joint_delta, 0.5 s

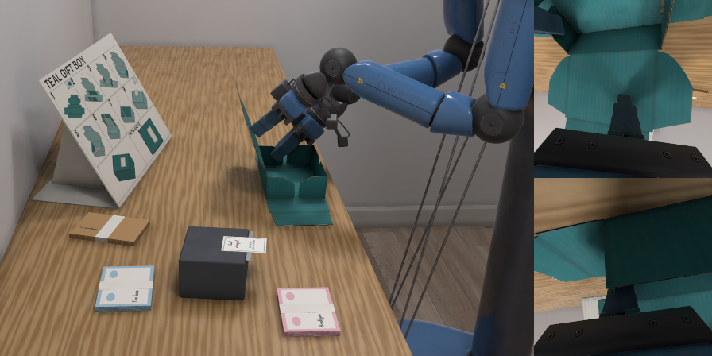R joints -16 -19 104 -16 -43 23, 453 -152 836, 69 1 -72, -1 100 0, 1. L joints -32 -3 108 -8 -60 13, 512 -23 947, 67 -28 -69, 36 93 -3, 0. Torso joints 755. Base. Camera 667 1430 1492, -11 -90 -41, -99 10 4

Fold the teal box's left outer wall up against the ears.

R500502488494511507499 L571405629592398495500 B500500500
